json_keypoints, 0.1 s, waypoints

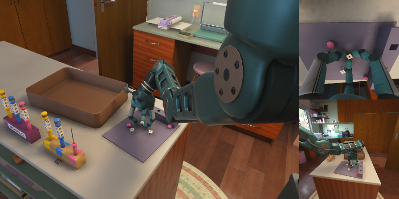R 346 -431 24, 0 0 -100, -78 -62 0, 23, tips 0 -19 152, 17 10 152, -18 11 152. Base. Camera 158 244 614, 20 -80 -56, -96 -28 6
{"arm": {"points": [346.0, -430.7, 143.7, 363.0, -417.6, 23.7, 329.4, -444.2, 23.6], "thumb": [0.0, -18.9, 152.1], "index": [16.6, 9.6, 151.9], "middle": [-18.2, 10.5, 152.2]}, "base": [0.0, 0.0, 0.000]}

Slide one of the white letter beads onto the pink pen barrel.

{"arm": {"points": [346.4, -430.7, 141.3, 363.5, -417.6, 21.2, 329.0, -444.6, 21.4], "thumb": [0.0, -20.2, 151.8], "index": [17.0, 10.4, 152.3], "middle": [-17.7, 9.9, 151.7]}}
